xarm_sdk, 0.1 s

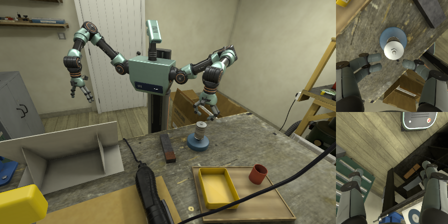R 411 -361 146, 0 0 -100, 0 100 0, 126, tips 0 -75 146, 12 74 147, -12 74 147. L 409 447 194, 0 0 -100, -32 -95 0, 40, tips 0 29 130, 12 -28 131, -12 -28 131. Base. Camera 1131 443 636, -82 -23 -52, -30 95 6
right.set_servo_cartesian([410.7, -361.1, 146.1, 180.0, -0.1, -180.0])
right.set_gripper_position(850)
right.move_thumb(0.0, -74.9, 145.6)
right.move_index(11.5, 73.6, 146.7)
right.move_middle(-11.5, 73.6, 146.7)
left.set_servo_cartesian([409.4, 447.2, 193.8, -179.8, 0.2, -18.9])
left.set_gripper_position(269)
left.move_thumb(0.0, 29.0, 129.6)
left.move_index(11.5, -28.1, 130.5)
left.move_middle(-11.5, -28.1, 130.5)
base.move(0.0, 0.0, 0.0)

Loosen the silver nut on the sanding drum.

right.set_servo_cartesian([410.8, -361.1, 145.9, 180.0, -0.1, -180.0])
left.set_servo_cartesian([409.2, 447.4, 184.8, -179.9, 0.2, -46.5])
left.set_gripper_position(272)
left.move_thumb(0.0, 29.1, 129.9)
left.move_index(11.5, -28.4, 130.4)
left.move_middle(-11.5, -28.4, 130.4)
